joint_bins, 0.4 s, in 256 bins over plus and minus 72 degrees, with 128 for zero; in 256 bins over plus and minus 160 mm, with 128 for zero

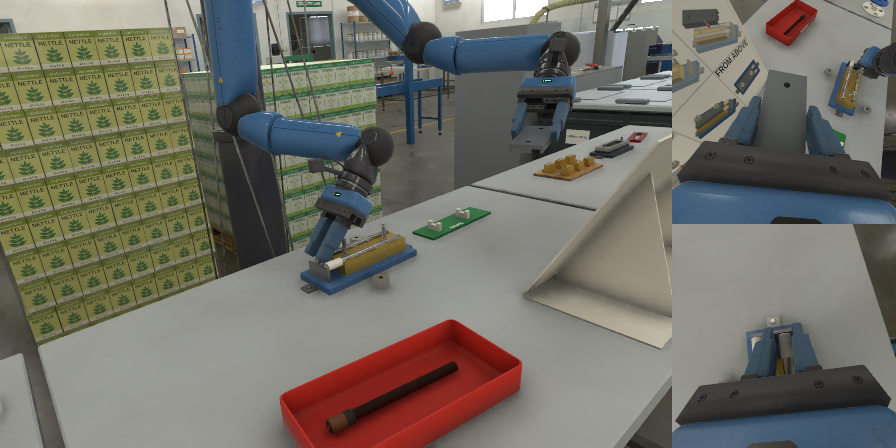R joints 3 -12 98 -39 -102 -69, 286 -363 54, -29 -60 -74, -90 44 0, 24. L joints -13 41 49 54 -86 93, 619 -96 222, -12 -80 -59, -99 15 0, 58. Torso joints 841. Base. Camera 667 -1016 390, -43 83 -35, 90 43 -8

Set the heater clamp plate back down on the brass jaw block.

133 127 144 124 121 114 130 118 115 143 129 129 131 122 128 128 128 128
